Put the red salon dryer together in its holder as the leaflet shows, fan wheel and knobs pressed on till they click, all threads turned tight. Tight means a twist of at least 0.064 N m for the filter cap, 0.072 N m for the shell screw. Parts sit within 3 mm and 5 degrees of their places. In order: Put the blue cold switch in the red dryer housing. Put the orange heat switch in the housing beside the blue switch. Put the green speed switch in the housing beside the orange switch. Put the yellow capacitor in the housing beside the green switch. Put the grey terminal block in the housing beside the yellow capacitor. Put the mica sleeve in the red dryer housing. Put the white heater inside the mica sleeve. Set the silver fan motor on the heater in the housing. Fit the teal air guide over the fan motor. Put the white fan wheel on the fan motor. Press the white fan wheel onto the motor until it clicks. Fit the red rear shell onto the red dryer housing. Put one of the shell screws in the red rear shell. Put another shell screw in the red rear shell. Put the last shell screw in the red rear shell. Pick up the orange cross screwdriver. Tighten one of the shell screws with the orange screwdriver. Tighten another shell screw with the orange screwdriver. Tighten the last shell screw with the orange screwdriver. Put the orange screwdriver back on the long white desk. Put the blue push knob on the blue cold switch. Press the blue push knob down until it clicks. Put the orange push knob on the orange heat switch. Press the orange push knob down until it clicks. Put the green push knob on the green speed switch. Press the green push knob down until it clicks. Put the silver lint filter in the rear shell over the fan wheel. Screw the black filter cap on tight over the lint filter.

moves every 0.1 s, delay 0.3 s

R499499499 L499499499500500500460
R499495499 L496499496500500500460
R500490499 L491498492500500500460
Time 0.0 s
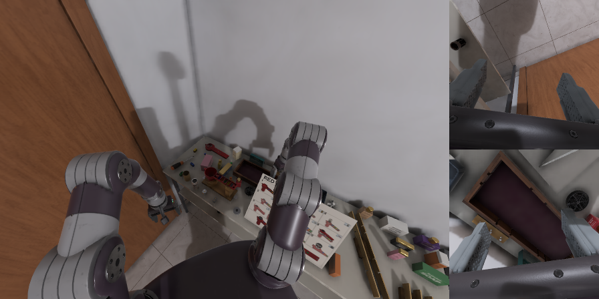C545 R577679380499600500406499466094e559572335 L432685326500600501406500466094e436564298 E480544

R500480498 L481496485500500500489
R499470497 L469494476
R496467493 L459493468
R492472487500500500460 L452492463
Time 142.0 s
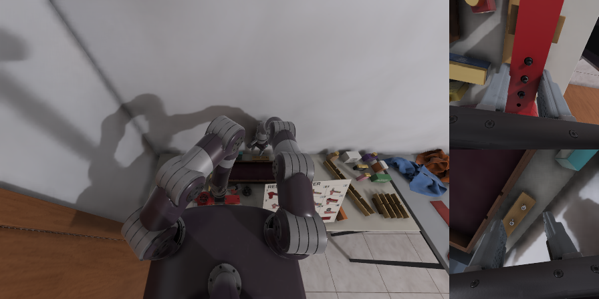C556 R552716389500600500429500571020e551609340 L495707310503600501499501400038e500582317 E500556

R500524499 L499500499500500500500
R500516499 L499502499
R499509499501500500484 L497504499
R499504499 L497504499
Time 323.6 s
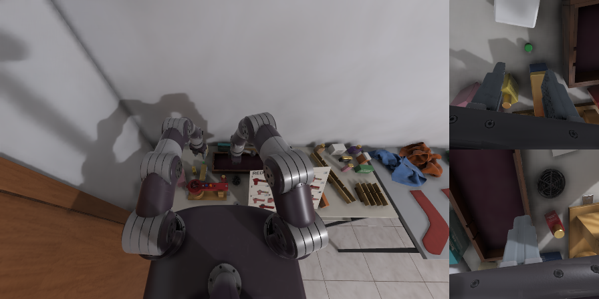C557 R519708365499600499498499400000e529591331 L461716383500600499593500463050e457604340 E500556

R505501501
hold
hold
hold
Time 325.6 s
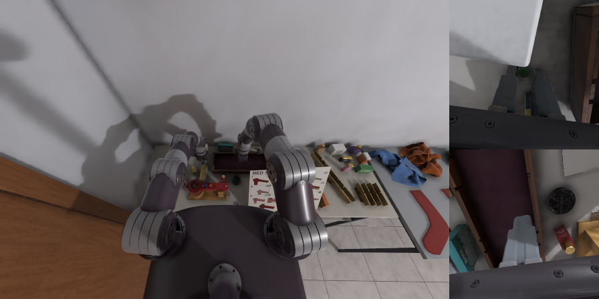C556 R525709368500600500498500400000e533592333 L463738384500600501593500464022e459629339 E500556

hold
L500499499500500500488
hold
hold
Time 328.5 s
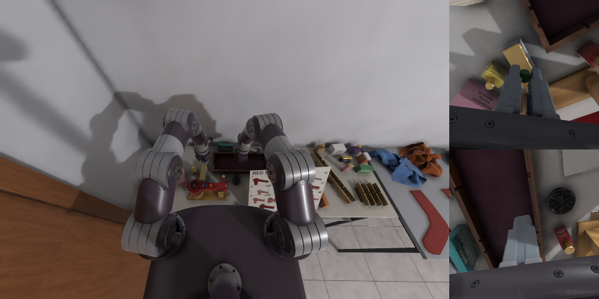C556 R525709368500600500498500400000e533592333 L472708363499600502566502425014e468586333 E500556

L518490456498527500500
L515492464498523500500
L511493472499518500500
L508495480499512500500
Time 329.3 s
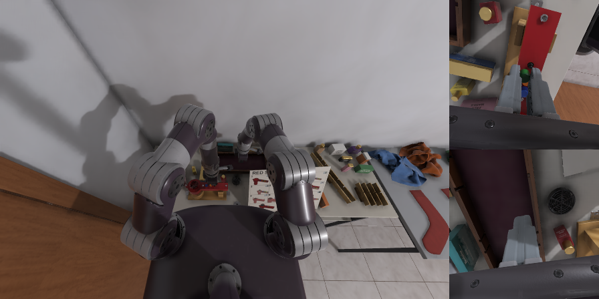C556 R525709368499600500498500400000e533592333 L486700329500600500498500400014e481574321 E500556

hold
hold
L500501498
L500504498501500500500
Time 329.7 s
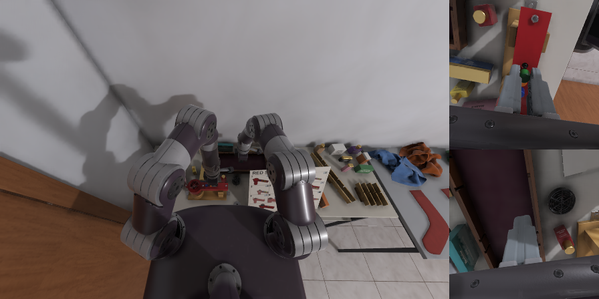C556 R525709368499600500498500400000e533592333 L486700329500600500498500400014e481574320 E500556

L500506499
L500507499501500500500
L500508499
L500507499
L499506498
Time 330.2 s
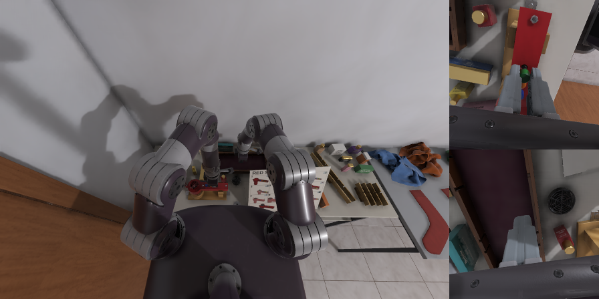C556 R525709368499600500498500400000e533592333 L486702329500600501498501400014e482577321 E500556

L499503499
L500502499
L500502499
Le495502492
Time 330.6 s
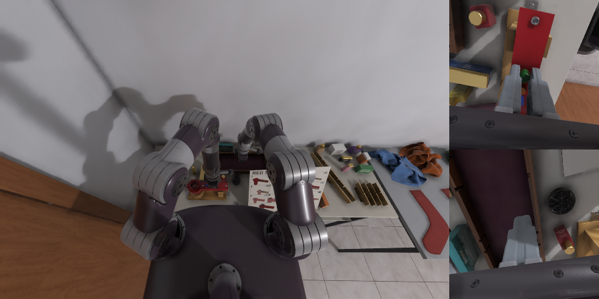C556 R525709368499600500498500400000e533592333 L486705329500600501498501400014e483579322 E500556

Le495501492
Le496501493
Le497501495
Le497501495
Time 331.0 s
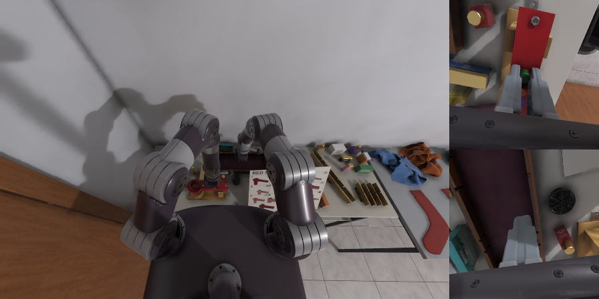C556 R525709368499600500498500400000e533592333 L486706329500600501498501400014e482580322 E500556

Le497501495
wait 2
L500500499500500500510
L500500499500500500506
hold
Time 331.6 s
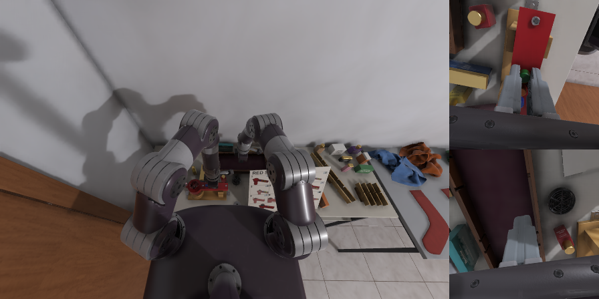C556 R525709368499600500498500400000e533592333 L486706329500600501498501400014e482580322 E500556

L500496499
L500493499
L500493499
L500494499
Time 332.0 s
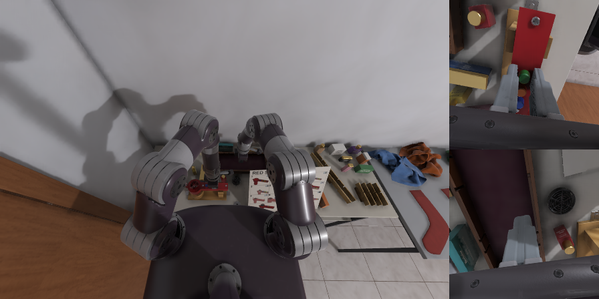C556 R525709368499600500498500400000e533592333 L486706329500600501498501400020e482579321 E500556

L500496499
L500498499
hold
L500499499500500500480
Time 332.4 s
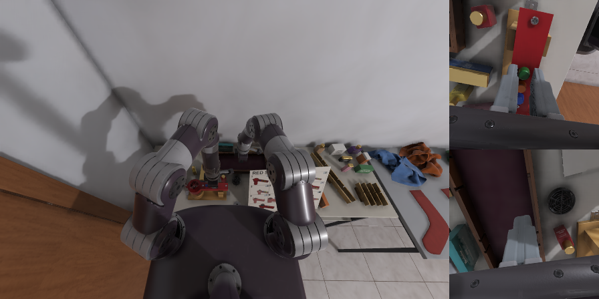C556 R525709368499600500498500400000e533592333 L486703329500600501498501400020e482577321 E500556

hold
hold
hold
L500500499
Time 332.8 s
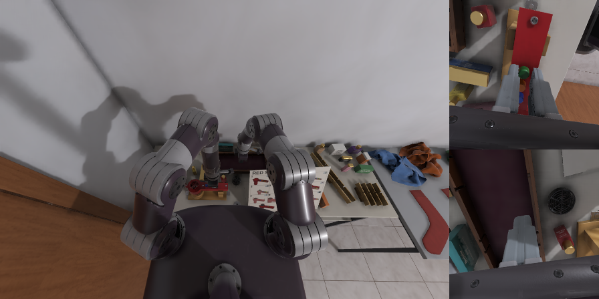C556 R525709368499600500498500400000e533592333 L486703329500600501498501400000e482577321 E500556

L500502499
L500504499
L500506499
L500508499
L499510499
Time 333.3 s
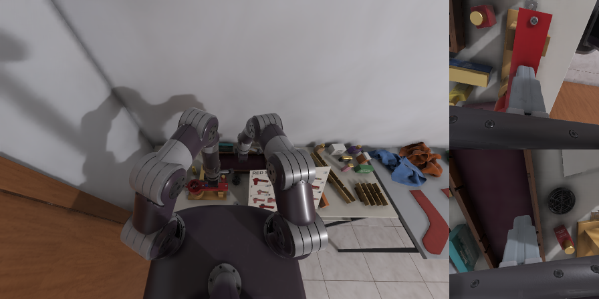C556 R525709368499600500498500400000e533592333 L486704329500600501498501400000e482578321 E500556

L499512500
hold
hold
hold
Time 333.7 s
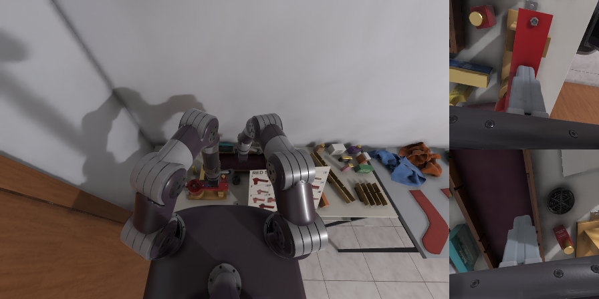C556 R525709369499600500498500400000e533593334 L487704330500600501498501400000e482579322 E500556

L500506499
R500498501 L500500499
R500492500 L499496499
R500485498 L499491499
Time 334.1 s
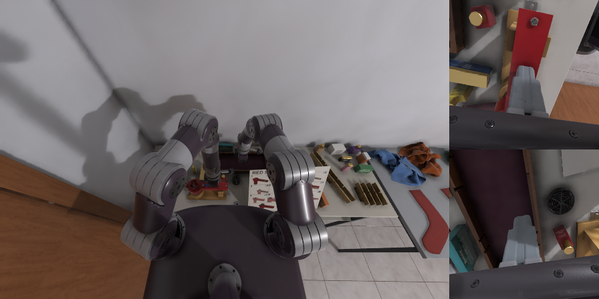C556 R525709369499600500498500400000e533593334 L487704330500600501498501400000e482578322 E500556

R499474496 L499487498
R498465495 L498487499
R495468487 L489490505
R490478478500501500540 L479493512
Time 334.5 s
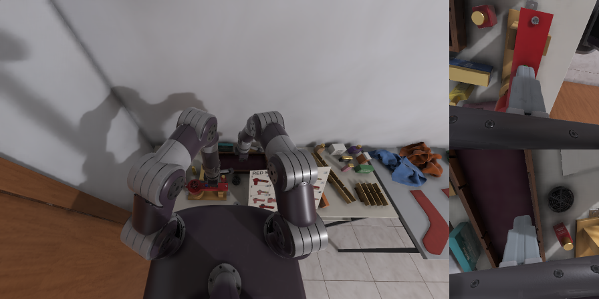C556 R525703368499600500498500400000e533587331 L486701329501600501498501400000e481575319 E500556

R483491465500502500540 L468500519
R478501453499502500538 L458506522
R480508444499503500500 L451508523
R486512440500503500500 L447508522
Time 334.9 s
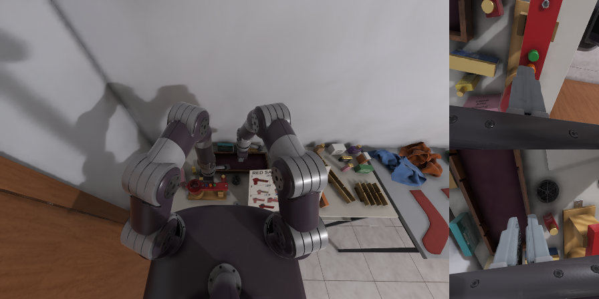C556 R520693359499600501496501400040e530575325 L478699334500600501498501400000e473573323 E500556

R495516440500502500500 L445509518
R503518441499502500500 L445509514500500500500
R508521444499503501500 L444509510
R511524450 L443509507
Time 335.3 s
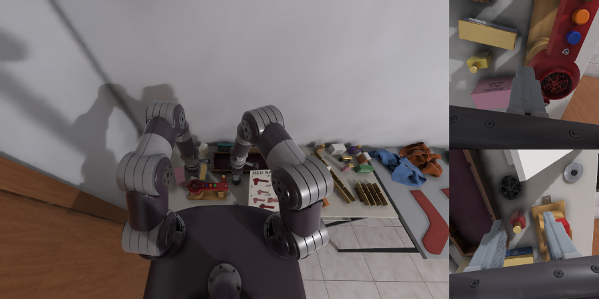C556 R515698334500600501492501400050e523574317 L455703344501600501498501400000e455578330 E500556

R509526464500501500500e487526505 L446508504
R506526477499501500500 L449508502
R503520489 L458507501
R501512496 L469505499
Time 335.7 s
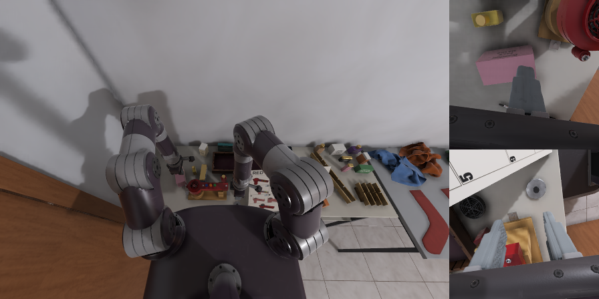C556 R519709314500600501489501401050e518582316 L431706348501600500498500400000e435583330 E500556

R501506499 L480502499
L489500499
L495500499
R501499499
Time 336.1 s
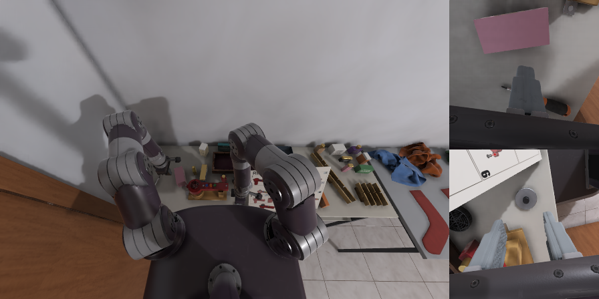C556 R520715311500600500489500401050e516589317 L417709348501600500498500400000e425586328 E500556

L500499499
hold
hold
hold
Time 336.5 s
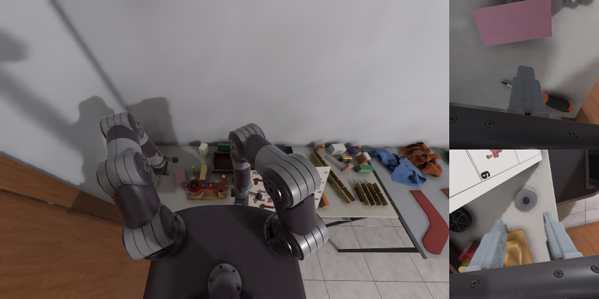C556 R520715311500600500489500401050e516589317 L415709349500600500498500400000e423586328 E500556

L502499499
R502500500
L502499500
hold
L501499499
hold
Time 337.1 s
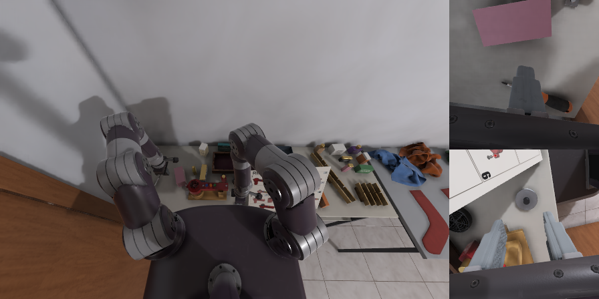C556 R520715311500600500489500401050e517589318 L415709349500600500498500400000e424586328 E500556

R500502498500500500470
R500507496
R500516496
R500527497
R500534498500500500500
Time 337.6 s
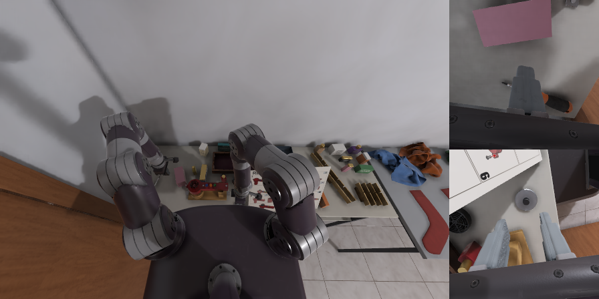C556 R520717310500600500489500401020e516591318 L415709349500600500498500400000e424586328 E500556

R500535498
R501529499
R501522499
R501515499
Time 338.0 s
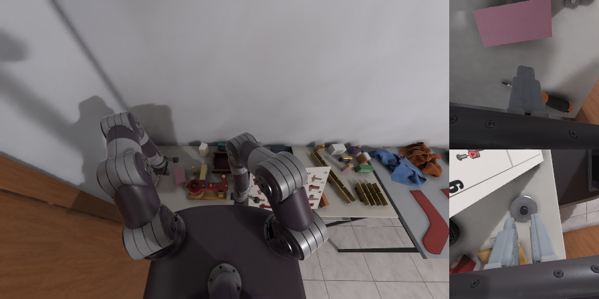C556 R519731310500600500489500401020e514605319 L415709349500600501498501400000e424586328 E500556

R501510499
R501505499
hold
hold
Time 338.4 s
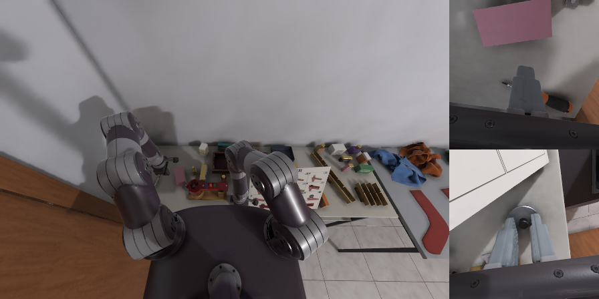C556 R519739310500600500489500401020e514613320 L415709349500600500498500400000e424586328 E500556

R500499499500500500489
hold
hold
hold
